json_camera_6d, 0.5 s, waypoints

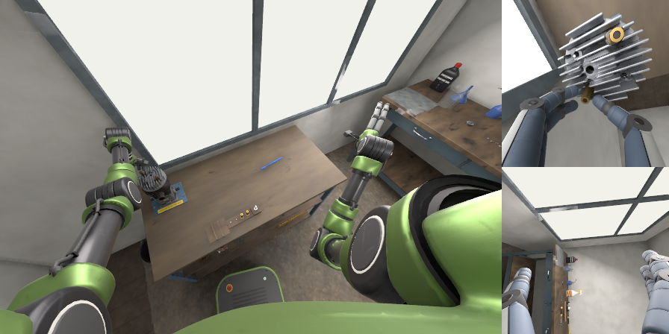R 488 -180 725, 46 -73 51, 0 -57 -82, 126, tips 0 -87 139, 12 86 140, -12 85 140. L -559 25 894, -12 37 92, -3 93 -37, 20, tips 0 19 145, 12 -18 146, -12 -18 146. Base. Camera 1029, 0 -57 -82
{"right": {"position": [0.488, -0.180, 0.725], "rotation": [-0.888, -0.377, 0.262, -0.001, -0.570, -0.822], "gripper": 0.126, "thumb": [0.000, -0.087, 0.139], "index": [0.012, 0.086, 0.140], "middle": [-0.012, 0.085, 0.140]}, "left": {"position": [-0.559, 0.025, 0.894], "rotation": [0.993, 0.071, 0.096, -0.030, 0.928, -0.372], "gripper": 0.020, "thumb": [0.000, 0.019, 0.145], "index": [0.012, -0.018, 0.146], "middle": [-0.012, -0.018, 0.146]}, "base": [0.000, 0.000, 0.000]}

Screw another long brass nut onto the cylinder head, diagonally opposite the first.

{"right": {"position": [0.488, -0.180, 0.725], "rotation": [-0.888, -0.378, 0.262, 0.000, -0.570, -0.822], "gripper": 0.126, "thumb": [0.000, -0.087, 0.139], "index": [0.012, 0.087, 0.139], "middle": [-0.012, 0.086, 0.139]}, "left": {"position": [-0.558, 0.023, 0.894], "rotation": [0.397, -0.820, 0.413, 0.908, 0.416, -0.048], "gripper": 0.020, "thumb": [0.000, 0.019, 0.145], "index": [0.012, -0.019, 0.146], "middle": [-0.012, -0.018, 0.146]}, "base": [0.000, 0.000, 0.000]}
